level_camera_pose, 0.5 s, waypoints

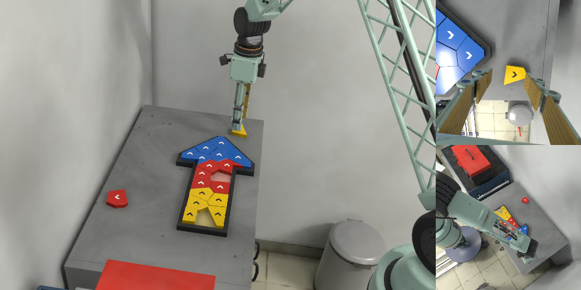R 136 812 1242, 0 100 -2, 26 2 96, 74. Base. Camera 886, 5 60 80, 100 -8 0
R534703560500600498526502596074 B500500500

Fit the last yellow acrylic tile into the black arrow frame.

R536706566500600500527500596074
